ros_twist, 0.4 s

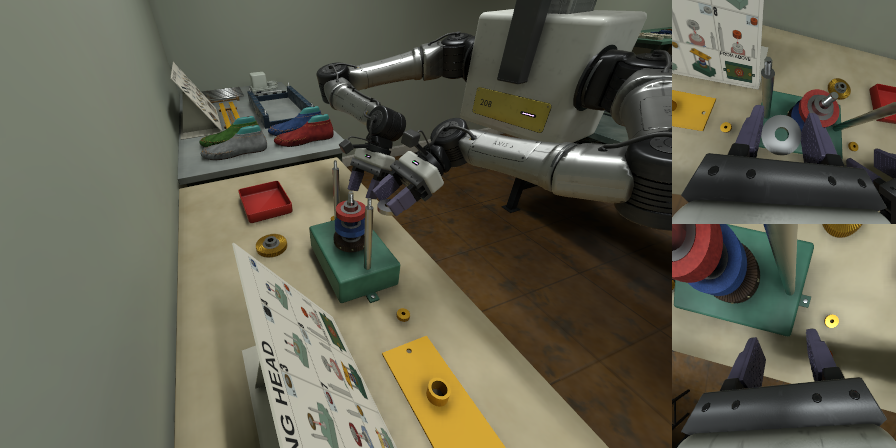R 481 -94 142, 46 10 -88, 22 -97 0, 52. L 534 67 215, 83 -12 -54, -14 -99 0, 47. Base. Camera 907 492 572, -40 -69 -60, -85 52 -4

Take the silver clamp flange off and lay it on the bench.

right_twist: {linear: {x: 0.108, y: 0.147, z: 0.122}, angular: {x: 0.17, y: -0.77, z: -0.04}}
right_gripper: {position: 0.052}
left_twist: {linear: {x: -0.054, y: 0.160, z: -0.211}, angular: {x: -0.01, y: -0.01, z: 0.18}}
left_gripper: {position: 0.037}
cmd_vel: {linear: {x: 0.000, y: 0.000}, angular: {z: 0.000}}
